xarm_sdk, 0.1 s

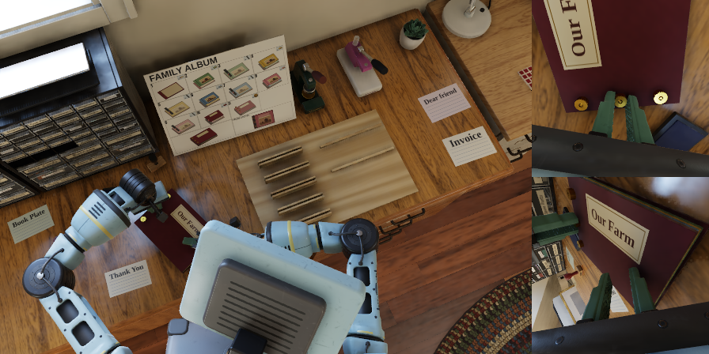R 453 171 50, 24 75 -61, -18 -58 -79, 24. L 569 284 42, 0 0 -100, -43 90 0, 16. Base. Camera 178 -44 1435, 32 -1 -95, -3 -100 0
right.set_servo_cartesian([453.0, 171.4, 50.2, -127.7, -0.4, -17.7])
right.set_gripper_position(186)
left.set_servo_cartesian([568.5, 284.1, 41.7, -179.9, -0.2, -154.8])
left.set_gripper_position(121)
base.move(0.0, 0.0, 0.0)

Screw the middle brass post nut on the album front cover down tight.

right.set_servo_cartesian([453.0, 171.2, 44.5, -128.3, -0.3, -17.8])
right.set_gripper_position(198)
left.set_servo_cartesian([568.7, 284.4, 41.6, -179.9, -0.2, -175.8])
left.set_gripper_position(77)
base.move(0.1, -0.2, 0.0)
